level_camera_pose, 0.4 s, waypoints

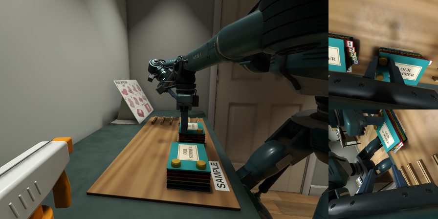R 77 75 696, 61 62 -49, -54 78 32, 42. L 70 171 508, 0 100 0, 19 0 98, 28. Base. Camera 887, 0 21 98, 100 0 0
R519519424561562451446578532042 L518543377500600500519500598028 B500500500

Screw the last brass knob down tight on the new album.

L518541377500600500517500599035
